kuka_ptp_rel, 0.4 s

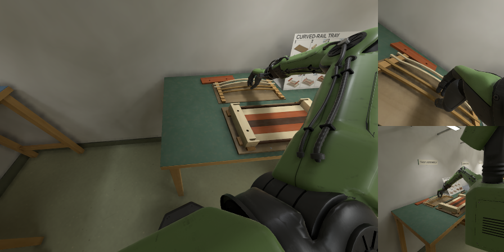R joints -53 122 62 13 135, 574 -620 58, 16 -5 -99, 94 -30 17, 13, tips 15 33 124, 23 61 126, 6 61 126, -10 40 66. Torso joints 603. Base. Head -23 51. Camera 120 -30 492, 57 -24 -78, -39 -92 0

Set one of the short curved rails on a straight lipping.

PTP_REL {A1 0.24, A2 -0.08, A3 0.06, A4 0.05, A5 -0.15}
GRIP(13.3)
SET_torso({t1 -21.8})
